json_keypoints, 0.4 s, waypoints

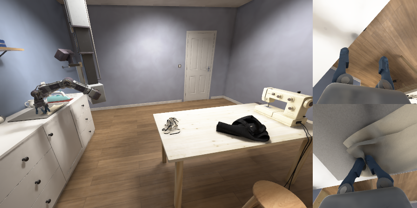R 514 -144 141, -2 -4 -100, -46 -88 4, 2. L 499 114 232, 0 0 -100, -100 1 0, 72. Base. Camera 312 1628 675, -57 -74 -36, -78 62 -4
{"right": {"points": [516.4, -139.5, 261.0, 519.2, -134.0, 140.6, 509.0, -153.5, 141.5]}, "left": {"points": [498.2, 114.3, 352.4, 452.7, 114.7, 232.3, 544.7, 114.0, 232.6]}, "base": [0.0, 0.0, 0.000]}

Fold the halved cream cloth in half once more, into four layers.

{"right": {"points": [509.7, -152.3, 296.5, 514.1, -143.4, 176.5, 504.8, -161.1, 176.6]}, "left": {"points": [498.4, 114.4, 352.6, 452.9, 114.9, 232.4, 544.9, 114.2, 232.8]}}
